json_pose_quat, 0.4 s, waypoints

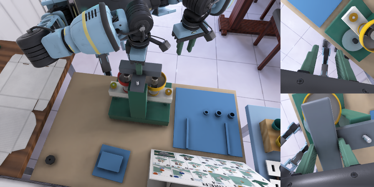R 458 -22 340, 0 1 -100, 86 -51 -1, 44. L 452 166 344, 0 0 -100, -4 -100 0, 35. Base. Camera 859 -180 871, -47 18 -86, 38 93 -1
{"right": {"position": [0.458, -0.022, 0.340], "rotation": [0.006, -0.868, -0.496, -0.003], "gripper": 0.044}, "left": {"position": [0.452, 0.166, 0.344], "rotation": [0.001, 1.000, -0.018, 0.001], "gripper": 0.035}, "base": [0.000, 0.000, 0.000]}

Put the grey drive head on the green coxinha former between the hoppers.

{"right": {"gripper": 0.059}}
